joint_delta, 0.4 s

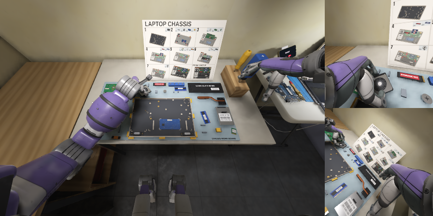R joints 62 97 -40 125 83 -46 16, 429 -334 205, 0 0 -100, 94 33 0, 96, tips 15 -12 123, 21 106 124, 4 106 125, -13 107 122. L joints 48 21 -34 105 0 -77 81, 561 105 34, 23 -34 -91, -82 -57 0, 35, tips 15 -13 111, 15 -82 112, 6 -44 74, -10 -40 66. Torso joints 408. Base. Head 0 60. Camera 161 0 511, 50 0 -87, 0 -100 0

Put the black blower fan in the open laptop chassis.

Rt500500500i500500500m500500500r500500500 L491496493486481520507501t500500500i500500500m500500499r500500500 B500500500 E500500
